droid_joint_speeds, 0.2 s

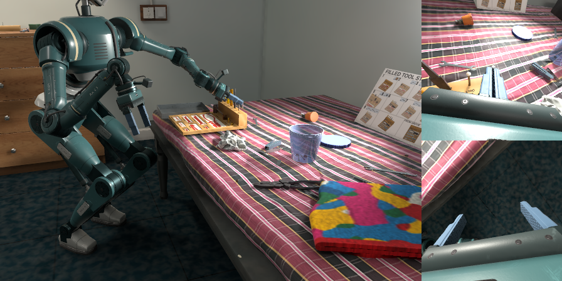R joints 21 31 -2 118 35 -115 4, 454 -316 178, 34 0 -94, 22 -97 8, 110. L joints 57 50 -79 97 5 -63 88, 614 302 133, 83 26 -50, 30 -96 -1, 3. Torso joints 203. Base. Camera 1107 -1369 575, -34 88 -34, 93 36 0

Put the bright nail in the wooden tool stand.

[0.00, 0.00, 0.00, 0.00, 0.00, 0.00, 0.00, 0.00, 0.04, 0.02, -0.16, -0.02, -0.10, 0.07, 0.18, 1.00, 0.001, 0.000, 0.000, 0.00]
